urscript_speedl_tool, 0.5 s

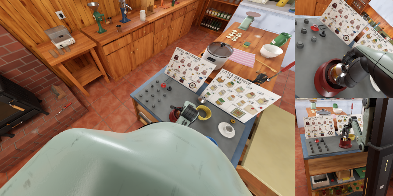R 276 713 307, -1 100 -1, 60 2 80, 51, tips 20 20 149, 31 90 150, 8 90 150, -13 52 68. Base. Camera 852, 0 85 52, 100 0 0

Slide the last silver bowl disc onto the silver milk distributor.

speedl(in_tool([0.002, 0.001, 0.030, 0.00, 0.00, 0.00]), a=5)
rq_move(175)
set_thumb([0.000, 0.000, 0.000])
set_index([0.000, 0.000, 0.000])
set_middle([0.000, 0.000, 0.000])
set_ring([0.000, 0.000, 0.000])
set_base([0.000, 0.000, 0.000])
